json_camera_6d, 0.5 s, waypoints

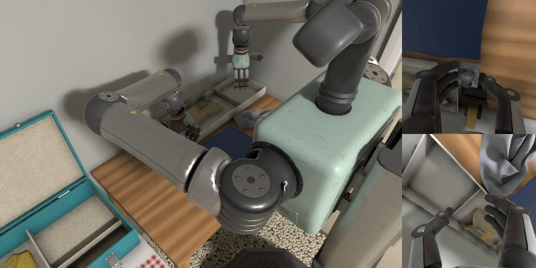R 172 -241 1325, 3 73 69, 7 68 -73, 59, tips 0 -39 145, 23 38 146, 0 38 146, -23 38 146. L -60 24 1126, 14 60 78, -70 62 -35, 36, tips 0 26 144, 23 -27 146, 0 -27 146, -23 -26 146. Base. Camera 886, -3 -72 -69
{"right": {"position": [0.172, -0.241, 1.325], "rotation": [0.997, -0.071, 0.031, 0.071, 0.684, -0.726], "gripper": 0.059, "thumb": [0.000, -0.039, 0.145], "index": [0.023, 0.038, 0.146], "middle": [0.000, 0.038, 0.146], "ring": [-0.023, 0.038, 0.146]}, "left": {"position": [-0.060, 0.024, 1.126], "rotation": [0.703, 0.496, -0.510, -0.697, 0.624, -0.354], "gripper": 0.036, "thumb": [0.000, 0.026, 0.144], "index": [0.023, -0.027, 0.146], "middle": [0.000, -0.027, 0.146], "ring": [-0.023, -0.026, 0.146]}, "base": [0.000, 0.000, 0.000]}

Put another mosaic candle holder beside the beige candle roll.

{"right": {"position": [0.172, -0.240, 1.325], "rotation": [0.997, -0.071, 0.031, 0.071, 0.684, -0.726], "gripper": 0.059, "thumb": [0.000, -0.039, 0.145], "index": [0.023, 0.037, 0.146], "middle": [0.000, 0.038, 0.146], "ring": [-0.023, 0.037, 0.146]}, "left": {"position": [0.022, -0.071, 1.226], "rotation": [0.715, 0.486, -0.502, -0.685, 0.632, -0.363], "gripper": 0.021, "thumb": [0.000, 0.014, 0.141], "index": [0.023, -0.021, 0.145], "middle": [0.000, -0.021, 0.145], "ring": [-0.023, -0.021, 0.145]}, "base": [0.000, 0.000, 0.000]}
